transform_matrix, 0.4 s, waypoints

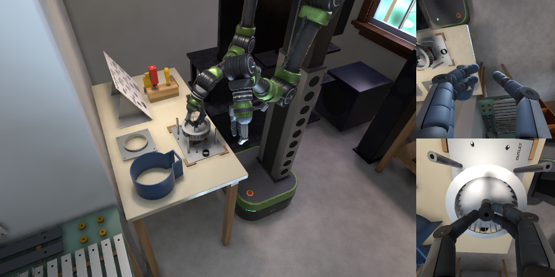R 482 5 929, -1 0 -100, -98 -17 0, 19, tips 0 -19 145, 12 18 146, -12 17 146. L 483 421 1209, 0 0 -100, 23 97 0, 25, tips 0 22 146, 12 -20 147, -12 -20 147. Base. Camera 852 984 1867, -29 -64 -71, -91 40 1
right matrix: 0.173 -0.985 -0.005 0.482 -0.985 -0.173 0.003 0.005 -0.004 0.004 -1.000 0.929; gripper: 0.019; thumb: 0.000 -0.019 0.145; index: 0.012 0.018 0.146; middle: -0.012 0.017 0.146
left matrix: -0.973 0.230 0.002 0.483 0.230 0.973 -0.001 0.421 -0.002 -0.001 -1.000 1.209; gripper: 0.025; thumb: 0.000 0.022 0.146; index: 0.012 -0.020 0.147; middle: -0.012 -0.020 0.147
base: 0.000 0.000 0.000

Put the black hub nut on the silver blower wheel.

right matrix: 0.174 -0.985 -0.005 0.483 -0.985 -0.174 0.004 0.004 -0.005 0.004 -1.000 0.922; gripper: 0.005; thumb: 0.000 -0.007 0.142; index: 0.012 0.009 0.142; middle: -0.012 0.007 0.143
left matrix: -0.973 0.230 0.002 0.483 0.230 0.973 0.000 0.421 -0.002 0.000 -1.000 1.210; middle: -0.012 -0.021 0.147
